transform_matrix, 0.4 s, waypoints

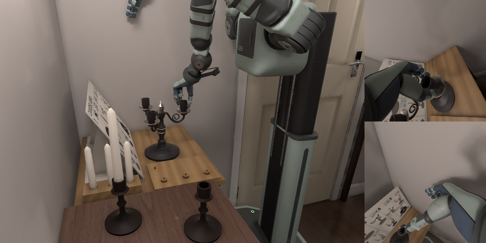R 517 -206 539, 32 34 -89, 20 -94 -28, 81, tips 13 -10 103, 18 89 104, 3 90 105, -11 90 102. L 341 -49 204, 0 0 -100, -55 83 1, 34, tips 13 -16 104, 20 -63 105, 5 -63 105, -8 -36 47. Base. Camera 515 884 515, -16 -91 -38, -98 18 -1
right matrix: 0.927 0.198 0.317 0.517 0.086 -0.938 0.335 -0.206 0.364 -0.284 -0.887 0.539; gripper: 0.081; thumb: 0.013 -0.010 0.103; index: 0.018 0.089 0.104; middle: 0.003 0.090 0.105; ring: -0.011 0.090 0.102
left matrix: -0.832 -0.555 -0.003 0.341 -0.555 0.832 0.004 -0.049 0.000 0.005 -1.000 0.204; gripper: 0.034; thumb: 0.013 -0.016 0.104; index: 0.020 -0.063 0.105; middle: 0.005 -0.063 0.105; ring: -0.008 -0.036 0.047
base: 0.000 0.000 0.000

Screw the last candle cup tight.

right matrix: 0.928 0.198 0.316 0.517 0.086 -0.938 0.336 -0.206 0.363 -0.285 -0.887 0.539
left matrix: -0.373 -0.928 0.004 0.342 -0.928 0.373 0.002 -0.049 -0.003 -0.003 -1.000 0.204; gripper: 0.013; thumb: 0.013 -0.023 0.105; index: 0.020 -0.059 0.105; middle: 0.005 -0.056 0.105; ring: -0.008 -0.034 0.056
